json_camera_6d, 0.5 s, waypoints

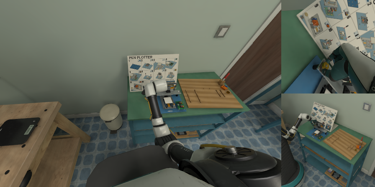R 110 -10 771, 23 54 81, -32 -74 59, 8, tips 14 30 124, 15 61 125, 6 45 62, -10 43 56, -22 41 51. Base. Head -15 48. Camera 655, 1 -65 -76
{"arm": {"position": [0.110, -0.010, 0.771], "rotation": [-0.920, 0.392, -0.001, -0.317, -0.741, 0.592], "gripper": 0.008, "thumb": [0.014, 0.030, 0.124], "index": [0.015, 0.061, 0.125], "middle": [0.006, 0.045, 0.062], "ring": [-0.010, 0.043, 0.056], "little": [-0.022, 0.041, 0.051]}, "base": [0.000, 0.000, 0.000], "head": [-0.260, 0.837]}

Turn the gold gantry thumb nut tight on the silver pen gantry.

{"arm": {"position": [0.111, -0.010, 0.771], "rotation": [-0.923, 0.386, 0.003, -0.309, -0.743, 0.594], "gripper": 0.016, "thumb": [0.014, 0.024, 0.124], "index": [0.015, 0.067, 0.125], "middle": [0.006, 0.045, 0.062], "ring": [-0.010, 0.043, 0.056], "little": [-0.021, 0.041, 0.051]}, "base": [0.000, 0.000, 0.000], "head": [-0.260, 0.837]}
